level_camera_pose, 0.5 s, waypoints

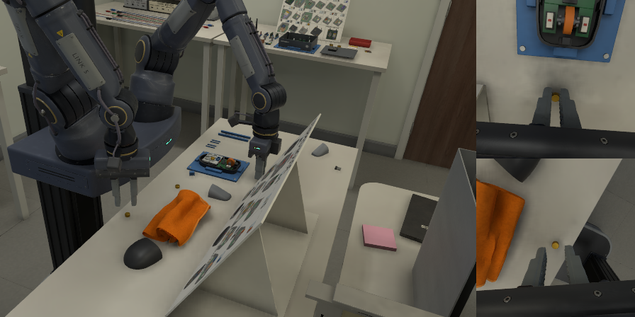R -213 564 773, 0 100 0, -99 0 -16, 24. L 104 597 978, 0 100 0, 35 0 94, 10. Base. Camera 1413, 4 49 87, 100 -7 0
R447641443500600500401500484024 L526649494500600500535500594010 B500500500

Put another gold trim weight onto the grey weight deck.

R447641443500600500401500485024 L517638499500600500554500584000
